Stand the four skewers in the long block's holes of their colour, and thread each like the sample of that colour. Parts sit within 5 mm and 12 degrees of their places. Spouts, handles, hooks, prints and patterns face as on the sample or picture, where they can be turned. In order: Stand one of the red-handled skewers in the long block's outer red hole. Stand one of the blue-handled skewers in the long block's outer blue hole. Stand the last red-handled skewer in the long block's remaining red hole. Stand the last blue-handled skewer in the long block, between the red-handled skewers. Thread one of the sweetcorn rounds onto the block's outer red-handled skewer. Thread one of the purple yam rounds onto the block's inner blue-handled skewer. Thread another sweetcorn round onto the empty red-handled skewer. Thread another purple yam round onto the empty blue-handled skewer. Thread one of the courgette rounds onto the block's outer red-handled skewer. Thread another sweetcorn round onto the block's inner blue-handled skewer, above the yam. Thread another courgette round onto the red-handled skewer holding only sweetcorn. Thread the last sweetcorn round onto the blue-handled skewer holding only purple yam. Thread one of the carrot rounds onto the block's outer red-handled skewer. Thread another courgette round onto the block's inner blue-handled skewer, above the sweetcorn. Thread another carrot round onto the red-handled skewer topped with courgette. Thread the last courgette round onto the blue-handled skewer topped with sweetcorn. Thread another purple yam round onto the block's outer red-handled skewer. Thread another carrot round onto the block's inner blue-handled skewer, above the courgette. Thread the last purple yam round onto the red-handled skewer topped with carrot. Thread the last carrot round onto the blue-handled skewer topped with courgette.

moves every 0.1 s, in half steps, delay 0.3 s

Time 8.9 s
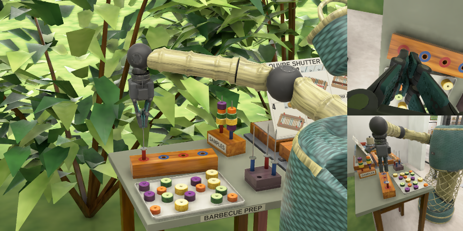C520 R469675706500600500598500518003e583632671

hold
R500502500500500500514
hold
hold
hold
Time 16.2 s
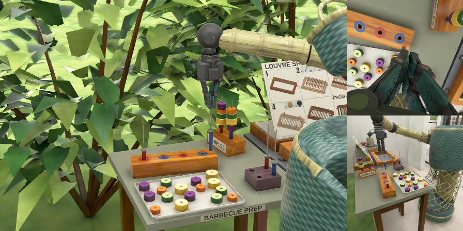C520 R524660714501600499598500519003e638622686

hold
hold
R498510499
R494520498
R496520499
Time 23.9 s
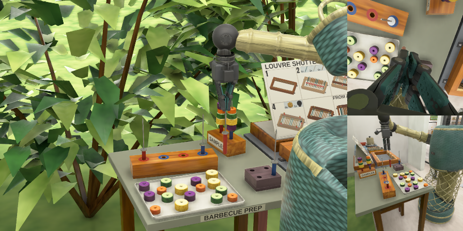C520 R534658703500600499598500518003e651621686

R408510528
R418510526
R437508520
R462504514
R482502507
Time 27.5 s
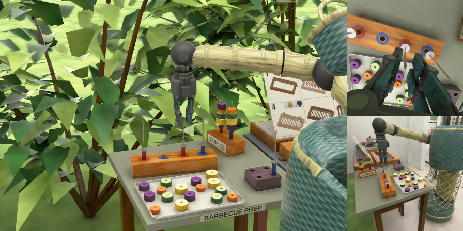C520 R505672706500600500598500518020e623627685

R564458425e559480502
R577464441
R591472456
R604482476
R608490494
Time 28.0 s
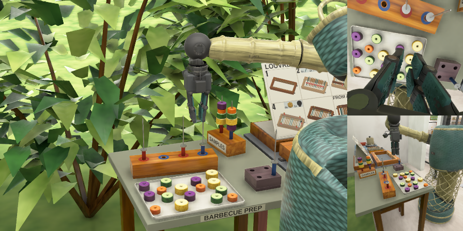C520 R519659682500600501598500518017e641618685

R608500506
R609508512e606522495
R609514512e604526491
R608520509e605528487
R601522499
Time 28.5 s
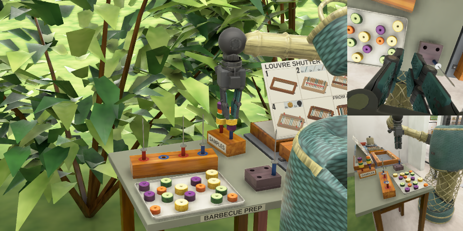C520 R547656678499600501598501518017e669619684

R592520492
R568516489
R541510489
R518506493
hold
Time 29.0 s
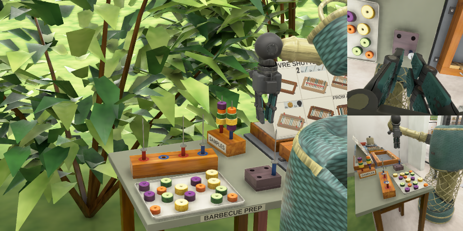C520 R574661678499600501598500518017e694625679

hold
hold
R500508500
R501516498
R501524498
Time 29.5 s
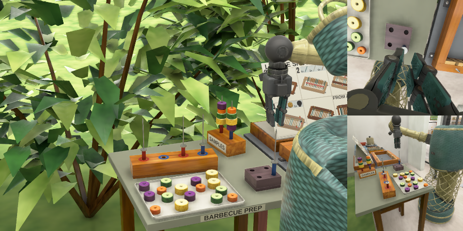C520 R578663677500600500598500518017e696625679

R500530500
R498534499e501522506
R498536499500498500500
R500530500
R500522500
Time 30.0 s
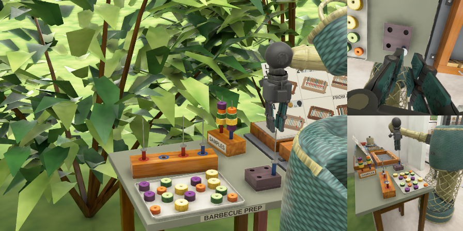C520 R578670677500600500598500518017e697629679

R498510499
hold
hold
R500500500500500500483
hold
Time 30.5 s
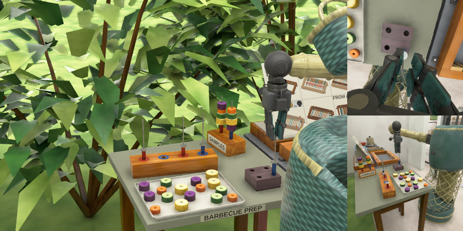C520 R578675677500600500598500519017e697631680

hold
hold
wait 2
R498482499
R498462499
R498444499
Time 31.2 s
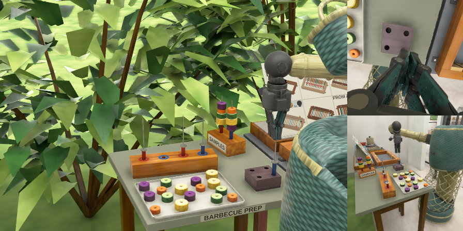C520 R578675677500600500598500519003e697632680

R492438501
R467448510e462474507
R439466521e434484518
R411480531
R398488536
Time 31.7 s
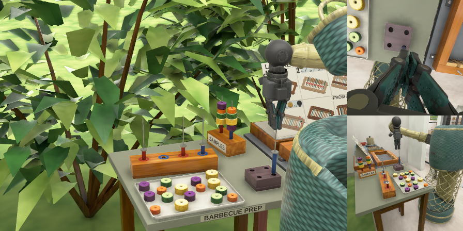C520 R577664677500600500598500519003e696626679

R395494536
R392498536
R392500536e398496513
R394502538e397502510
R394504538e396502504
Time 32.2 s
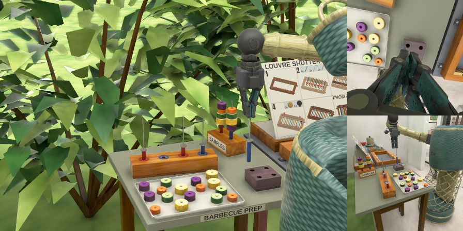C520 R552658686501600499598500519003e667621685

R394504538e396500499
R395504536e396500494
R395506536e394502490
R394508538e391506485
R392510536
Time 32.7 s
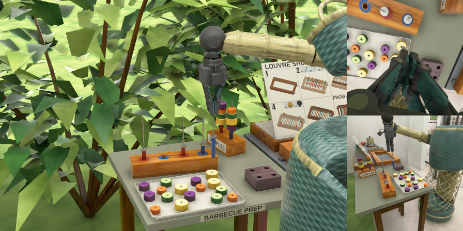C520 R523658696501600499598500519003e637621686

R399510534
R407508533
R431506525
R455506516
R478502509
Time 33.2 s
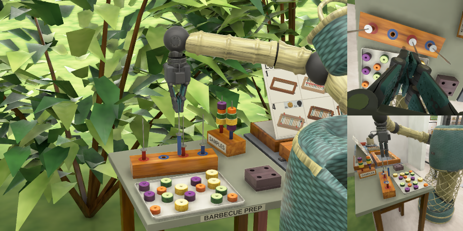C520 R494660706501600498598500519003e607623680

hold
hold
hold
R500508500
R500514500
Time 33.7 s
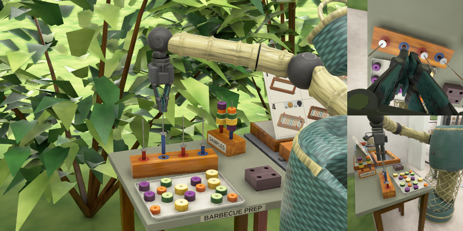C520 R486661709500600500598500519003e600623677

R500516500
R500514500
R501516498
R501522498
R500530500
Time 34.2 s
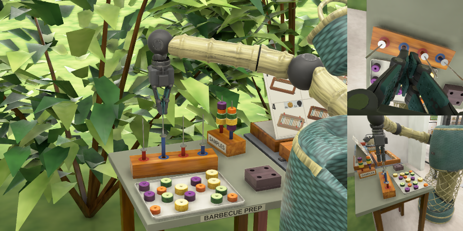C520 R486664709500600500598500519003e600625678

R500532500
R498530499
R498524499
R501516498
R501512498
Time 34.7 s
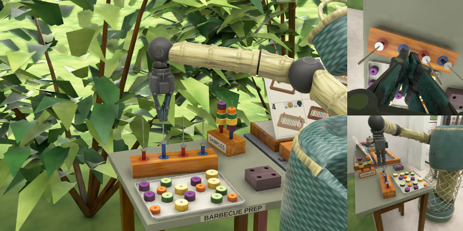C520 R486671709500600500598500519003e601629679

hold
hold
hold
hold
R500502500500500500514
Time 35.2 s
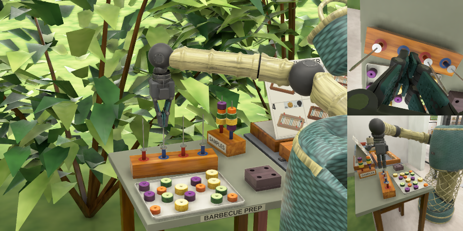C520 R486675709500600500598500519003e602630680

hold
hold
hold
hold
hold
hold
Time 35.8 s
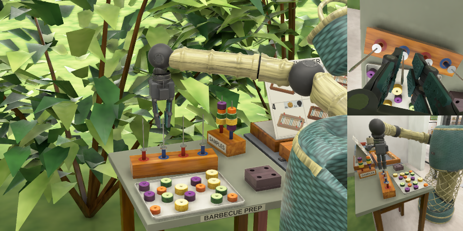C520 R486675709500600500598500519020e602630680

hold
hold
R502498487
R506498469
R511506446
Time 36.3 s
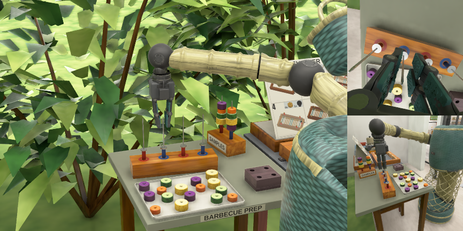C520 R486675709500600500598500519020e602630680

R514518428500500500530
R517532418
R519540412
R521546413
R520550414e517522510
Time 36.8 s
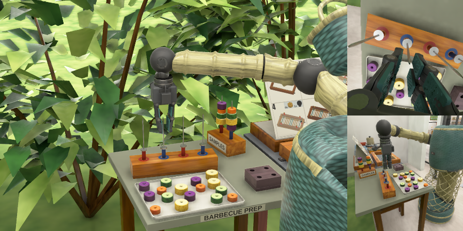C520 R488677698500600500598500519021e607629681

R518552413e513526510
R518550413
R519548412
R519548412
R519546412
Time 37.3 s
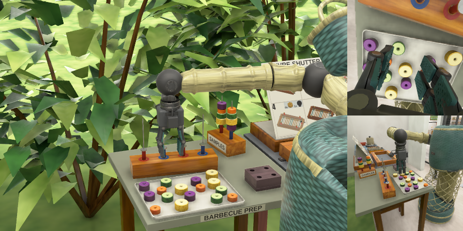C520 R493691673500600501598500519050e614634685

R519544412
R518538416e490516500
R516530422e488514499
R512520441e487512498
R509512462
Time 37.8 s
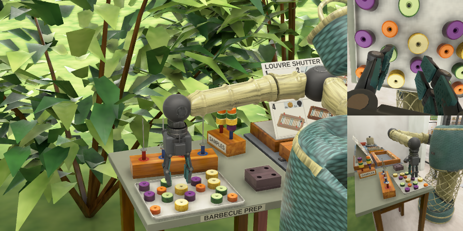C520 R499703649500600501598500519050e613638685

R504504481
R502502494
hold
hold
R497504498
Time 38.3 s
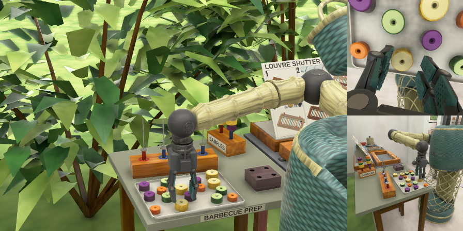C520 R501707637500600500598500519050e611639685

R492512494
R494522495
R498526499
R500516500
hold
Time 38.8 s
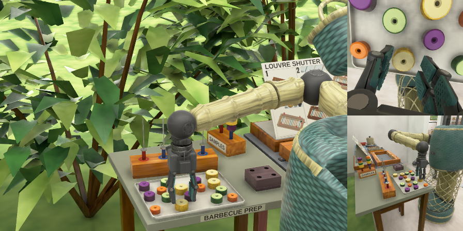C520 R500709636500600500598500519050e610640685

hold
R500500500501500498484
hold
hold
hold
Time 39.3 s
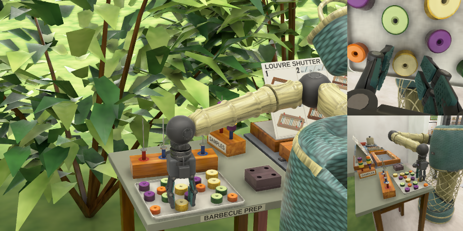C520 R500712636500600500598500519050e609641685

hold
hold
R501486498500500500495
R499468502
R492446517
R483430532
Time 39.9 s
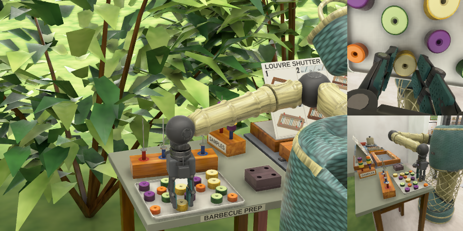C520 R500712636501600500598499519037e609641685

R477422547
R473424559
R468426566e495478494
R465430569
R466434572
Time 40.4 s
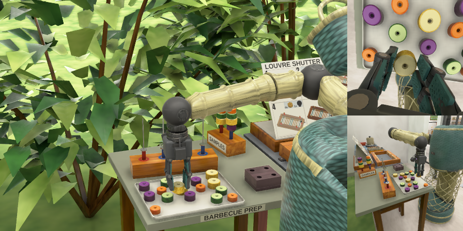C520 R496695645501600500598499519037e610632683

R466438572
R463438575
R462440577
R462446579
R460448583
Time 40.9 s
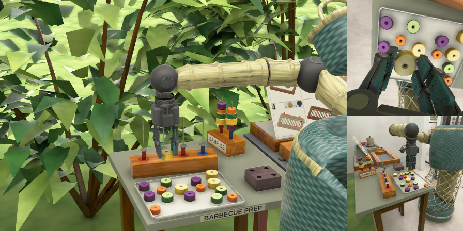C520 R487676664501600500598499519037e605626680

R460454583
R459458584
R460472583
R462482579503502502500
R473494559
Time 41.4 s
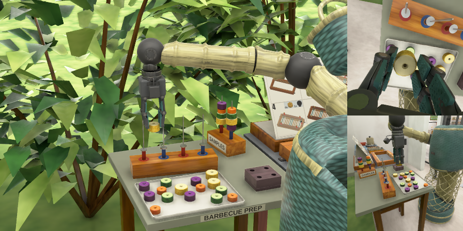C520 R477662686501600499598499519037e593622673

R481500538
R491502518
hold
hold
R500500500
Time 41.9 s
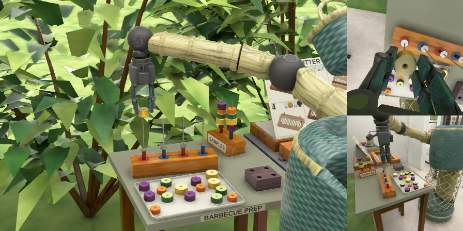C520 R469659702500600500598500518037e582623668

R498502499
R498508499
R501514498
R503518500
R500520500
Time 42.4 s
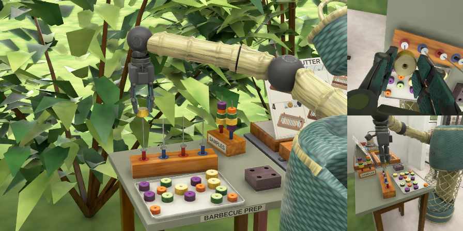C520 R469659702500600500598500518037e582623668

R498526499
R498532499
R499540502
R499540502
R499534502
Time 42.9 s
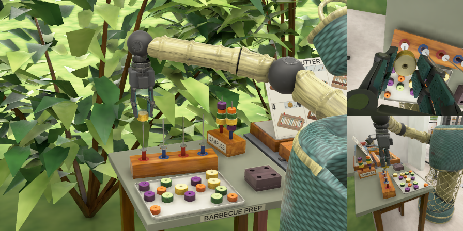C520 R469663702500600500598500518037e583625669

hold
hold
R499538502
R499556502
R499572502
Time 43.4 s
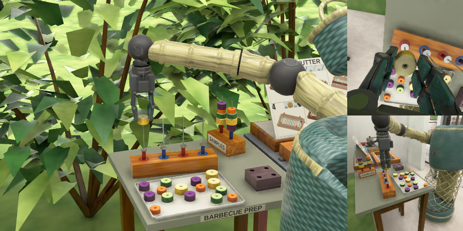C520 R469666702499600501598500518037e584626670

R499582502
R499588502
R499592502
R499586502
R499574502
